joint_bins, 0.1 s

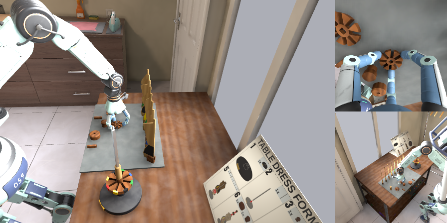R joints -35 34 104 -10 34 101, 379 287 22, 0 0 -100, 53 -85 0, 50, tips 0 -33 146, 29 16 146, -29 17 146. Torso joints 226. Base. Camera 554 -508 717, 8 79 -61, 100 -4 7

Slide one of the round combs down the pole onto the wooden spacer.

128 126 128 129 130 128 64 128 128 128 127 127 128 128 128 128 128 128 128 128
